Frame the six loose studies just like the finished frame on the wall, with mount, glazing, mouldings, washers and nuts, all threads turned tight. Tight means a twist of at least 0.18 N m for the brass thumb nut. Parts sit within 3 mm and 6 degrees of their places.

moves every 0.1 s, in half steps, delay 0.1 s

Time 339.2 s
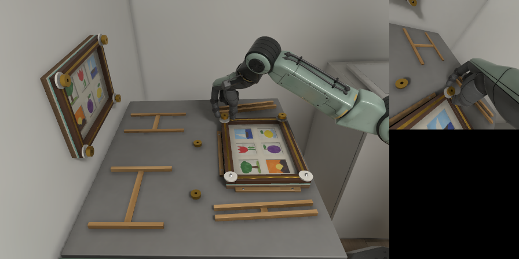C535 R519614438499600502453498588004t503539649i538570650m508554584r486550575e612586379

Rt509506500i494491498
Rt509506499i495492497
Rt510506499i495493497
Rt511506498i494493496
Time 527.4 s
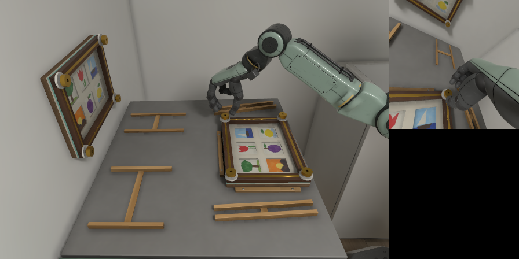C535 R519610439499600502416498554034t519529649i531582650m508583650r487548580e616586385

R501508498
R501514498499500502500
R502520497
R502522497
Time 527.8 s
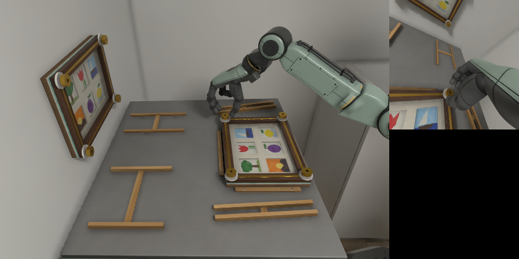C535 R519612439498600501416497554034t519529649i531582650m508583650r487548580e617587384

R501516498
R500510500
hold
hold
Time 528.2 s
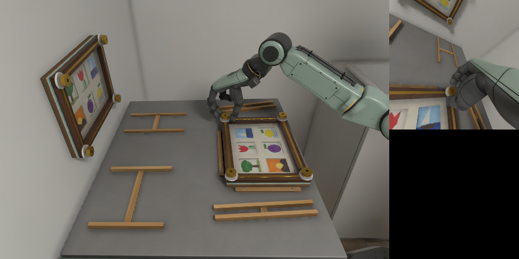C535 R519615438497600501416497554034t519529649i531582650m508583650r487548580e618588384

hold
Rt500504500i500498500m500496500
Rt500507500i500494500m500492500
Rt500510500i500491500m500490499
Rt500510500i500490500m500494499
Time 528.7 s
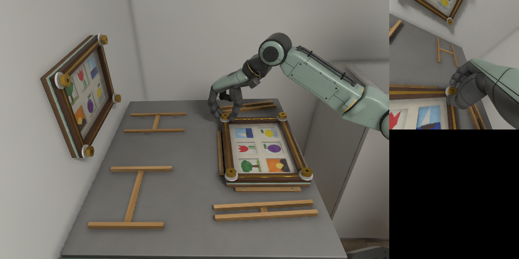C535 R519615439497600501416497554024t519534649i531578650m508577650r487548580e618588383

Rt500498500i500496500m500495500
Ri500498500m500499500
Rt501514496i499495498m499494497r500500499
Rt502527492i498490497m499490495r500500496
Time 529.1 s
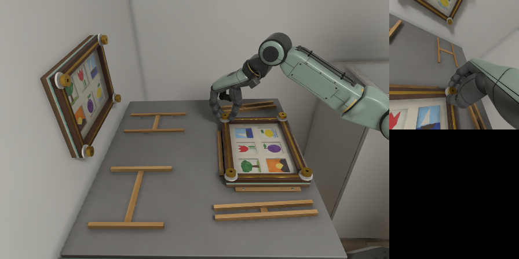C535 R519615439497600501416497554019t519534649i531572650m508573650r487548580e618588384

Rt503529491i498489496m499488495
Rt503529490i498488496m500486494r500500496
Rt503530489i498488495m500485493r500500497
Rt503531488i498487495m499484492r500500497
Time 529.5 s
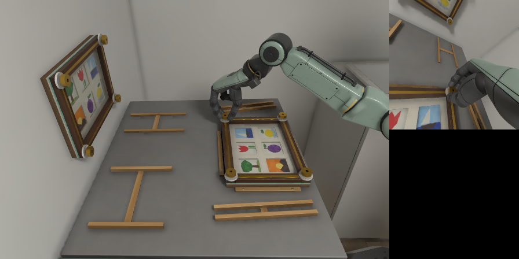C535 R520615438497600502416497554015t520538649i531571649m508573650r487548575e618588383

Rt503533487r500501497
Rt503531488r500501497
Rr500501497
R499500502499500502500t503529489i497488496m500485493r500501497
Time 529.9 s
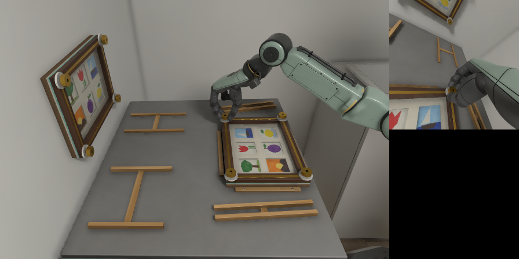C535 R520615438497600502416497554015t520538649i531571649m507573650r487549571e618588383

R499500502499506502500
R498498499500514500500t502528489r500501498
R497498501500526500500t502527490i498488495m500486493r500502499
R497498501498536499500
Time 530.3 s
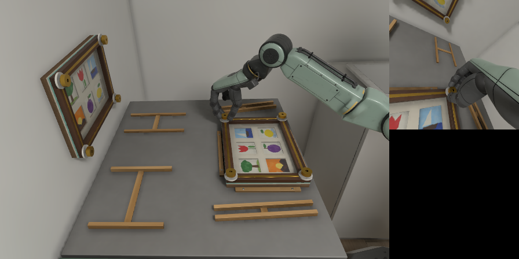C535 R519615438497600502419496558015t519538649i530571650m508574650r487550568e618588383

R499498502498542499500i498490496
R499498502500544500500t506527491
R501498503501544498500
R501498503501544498500t510527490m498483492
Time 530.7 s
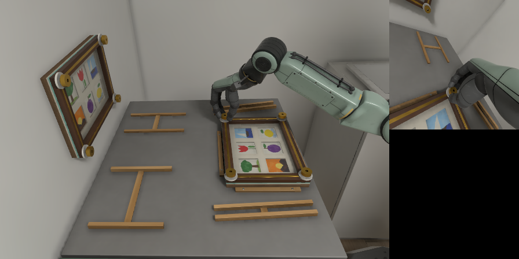C535 R519615438497600502443497582014t514539648i530569649m509575650r487552568e616588380

R502498504498544499500
R502498504498546499500
R502498504500546500500t512528491
R503498502501546498500
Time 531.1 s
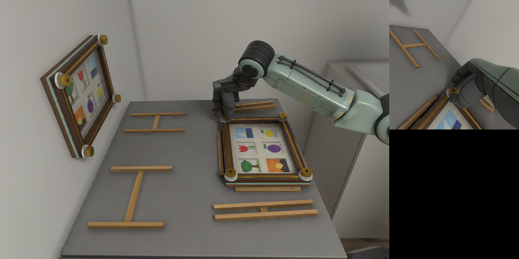C535 R519615438498600502469497595015t513538648i530569649m509575650r487552568e610585378

R503496502499546497500
R501498503498544499500t513527491
R502498504498544499500
R503496502498542499500t514525491m499484492
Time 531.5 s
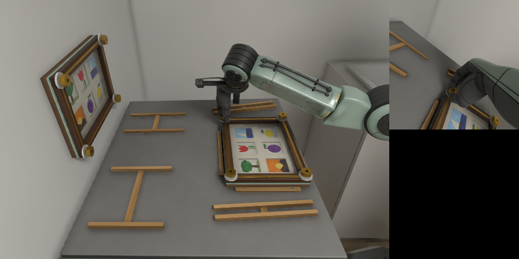C535 R519616438499600503502497600014t514539648i531569649m508575650r487552568e602580378

R503498502498534499500i498492497
R503498502500524500500t515525492
R503496502500514500500t515525491
Rt516526491
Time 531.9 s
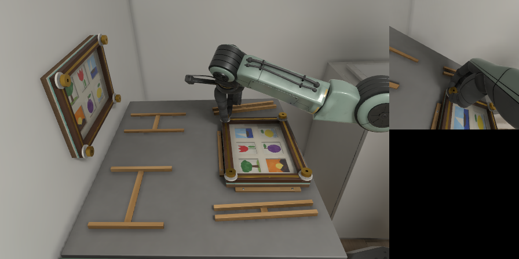C535 R519615438499600503527497596014t514539648i531569649m508575650r487552568e596575379

hold
hold
R502498501500500500500
hold
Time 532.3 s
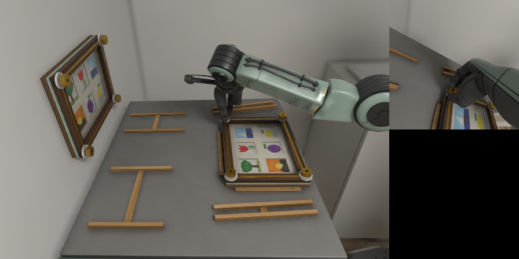C535 R519615438500600503528497596015t515538648i531569649m508575650r487552568e596574379

hold
Rt515526490i498491497
R502498501
R500500500500500500500
hold
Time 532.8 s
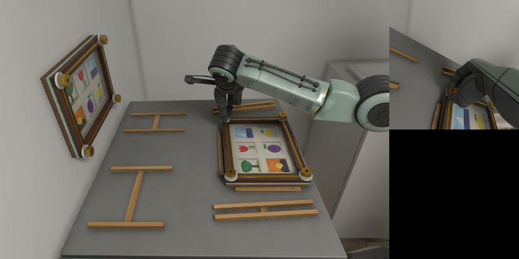C535 R519615438500600503527497596015t517538648i531570649m508575650r487552568e596575379

hold
Rt515526491
R500500500500500500500
Rt507526491
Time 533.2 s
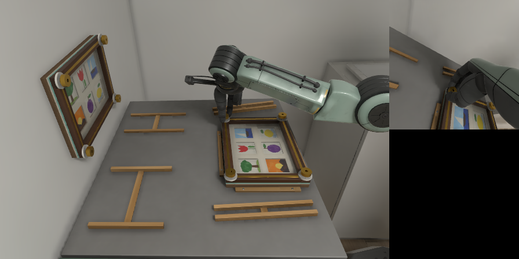C535 R519616438500600504526496596015t523538649i531571649m507574650r487552568e596575379

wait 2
Rt504518494i498492497m500489495
Rt501505499i499498500m500497499
Rt500499500i500501500m500501500
hold
Rt501500500m500501500
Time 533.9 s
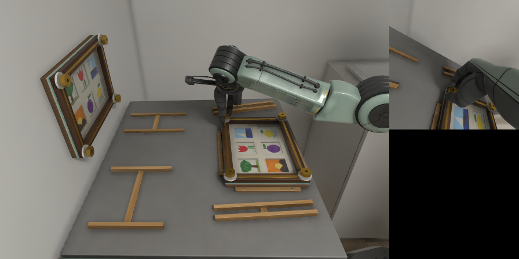C535 R519615438500600504526496597017t523537649i531572650m508574650r487552568e596575379

Rt501499500i500501500m500502500
R500500500t501497500i500503500m500504500
Rt499493500i500509500m500507500r500498504
Rt497494500i500509500r500499506
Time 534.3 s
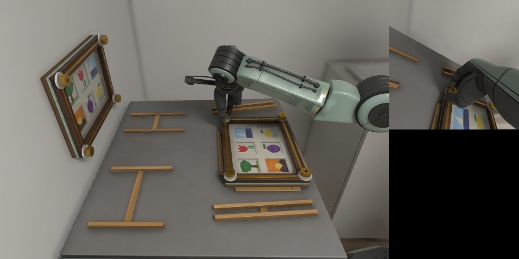C535 R519616438500600504526496596023t523534649i531575650m508578650r487552568e596575379

Ri500506500r500499506
Rt498499500r500499506
Rr500498505
Rt499500500r500498504
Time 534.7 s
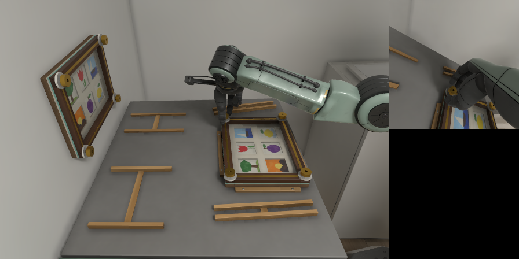C535 R519616438500600504526496596034t521529649i531582650m508582650r487550576e596575379

Rr500499503
hold
hold
R502492501
R503484502497500501500
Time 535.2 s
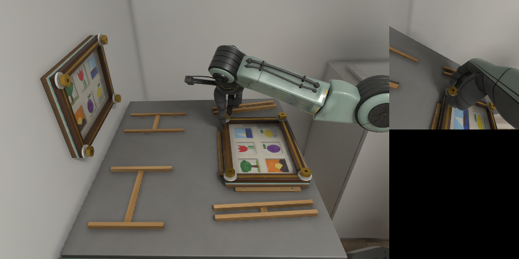C535 R519616438500600504526496596034t520529649i531582650m508582650r487548580e596575379

R501482503497486501500
R501486503498466499500
R502492501500450500500
R500496500500442500500
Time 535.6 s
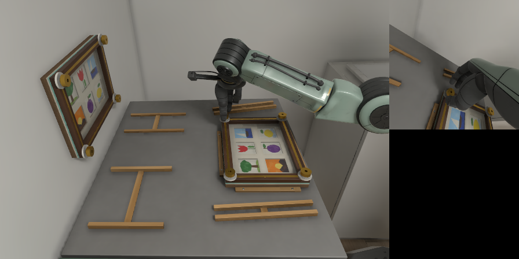C535 R519612439500600502514498599034t520529649i531583650m508582650r487548580e598577379

R502500501500438500500
R502500501499436502500
R502500501499436502500
R500500500499438502500
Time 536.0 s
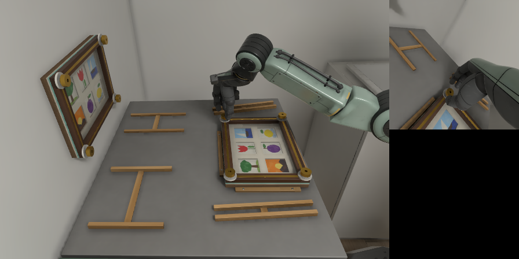C535 R519612439499600502467498595034t520529649i531583650m508582650r487548580e609584379

R500500500499438502500
R500502500500440500500
R500508500500452500500
R500514500499466502500
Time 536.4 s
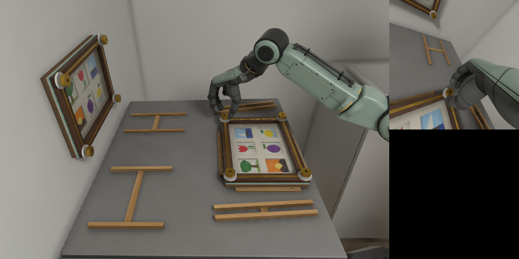C535 R519612439498600501427498569034t520529649i531583650m508582650r487548580e615587382

R500516500497480501500
R502512501
R500506500
R500502500
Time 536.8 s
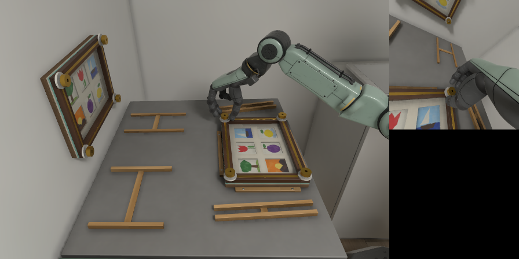C535 R519615439498600500417499555034t520529649i531583650m508582650r487548580e617587384

hold
hold
Rt500505500i500497501m501496500
Rt500508500i500494501m501492500
Rt500510500i500491500m500490500
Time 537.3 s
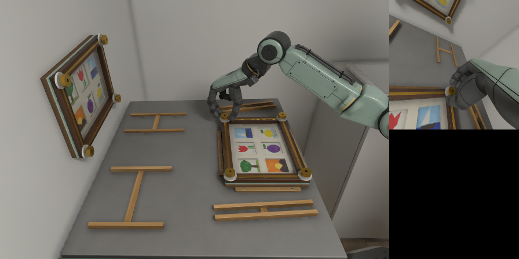C535 R519615439498600500417499556032t520531649i531582650m508582650r487548580e617587384

Rt500505500m500494500
Rt500499499i500493499m500494499
Rt500511497i499495499m500496498r500500499
Rt502524492i498491496m499491495r500500497
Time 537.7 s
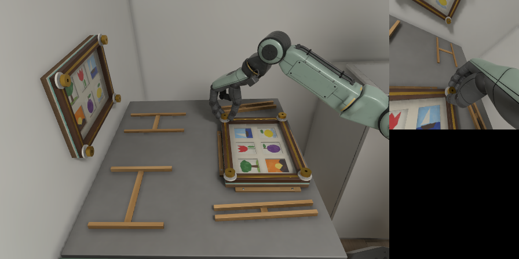C535 R519615439498600500417498556019t520535649i531573650m508572650r487548580e617587384

Rt504535487i497487494m499487493r500500496
Rt504535486i498485494m499486493r500500496
Rt505536485i498484494m499485493r500500497
Rr500500497
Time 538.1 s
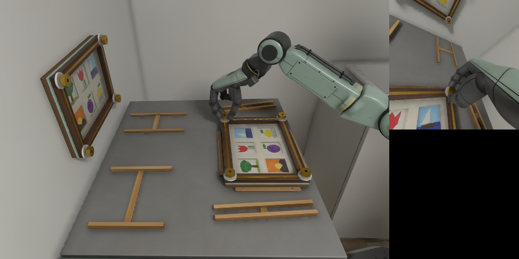C535 R519615439498600500417499556015t519538648i531572649m508571649r487548576e617587384

Rr500500497
Rt506534486r500501497
R500498500502504501500t505532487m499486493r500501497
R500498500502510501500t505531488i496486495r500501497
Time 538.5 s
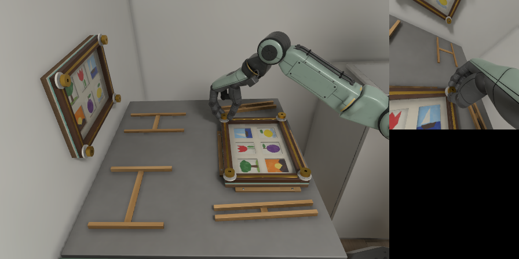C535 R519615439498600500417498556014t519538648i532572649m508572649r487549571e617587384

R497500501502520501500
R497500501503532499500t506530489m499487494r500501498
R499500502503540499500
R499500502500544500500
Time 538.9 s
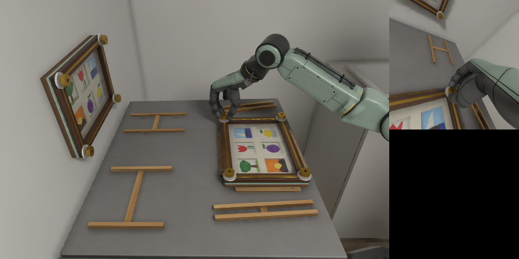C535 R519615438498600502429497570015t517538648i530572649m508573650r487550568e617588382

R501500503500546500500t509530489i498488496r500501499
R501500503501546498500
R501500503501544498500
R502500504500544500500t509528490
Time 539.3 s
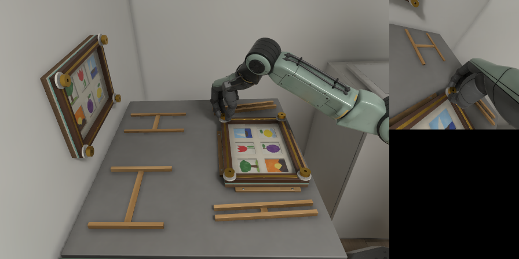C535 R519615438498600502456497590013t516539648i531570649m507572649r487551567e613586379

R502500504500546500500
R504500505501546498500t512528490i498491497
R504500505501546498500
R504500505500546500500t514527491
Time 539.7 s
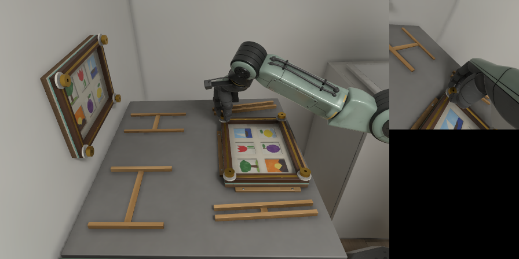C535 R518615438499600503487497599013t514539648i531569649m507573649r487551567e606583378

R504500505500544500500t514526491
R505500503499544497500t515526491i498492497
R505500503499538497500i498493497m500487494
R505500503500528500500t516526491
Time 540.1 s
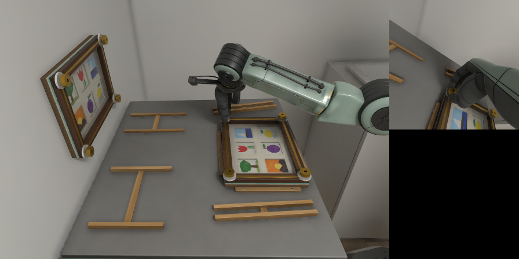C535 R519615438500600503518497598013t514539648i531568649m507573650r487551567e598577379

R505500503500518500500
R505500503501510498500
hold
Rt518526491m499485493
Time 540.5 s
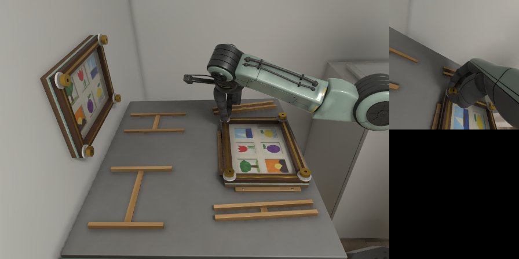C535 R519615438500600503527497596013t514539648i531568648m508574650r487551567e595574379

hold
R502500501500500500500
hold
hold
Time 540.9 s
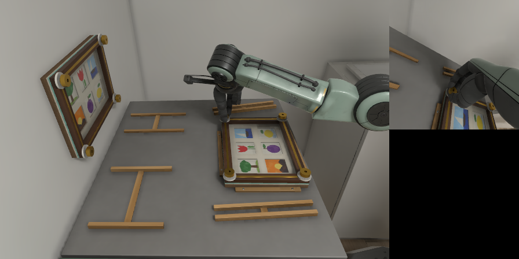C535 R519615438500600503526497596013t514539648i531568649m508574650r487551567e595574379

hold
R500500500500500500500
hold
hold
hold
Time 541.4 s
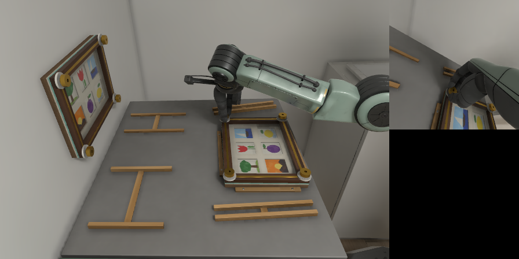C535 R519615438500600503525497597013t515539648i531569649m508574650r487551567e596574379

Rt513519494i498494498m499489495
Rt504505499i499498500m500496499
Rt500499500i500501500m501500500
Rm500501500
Rt501500500i500502500
Rt502500500m500501500
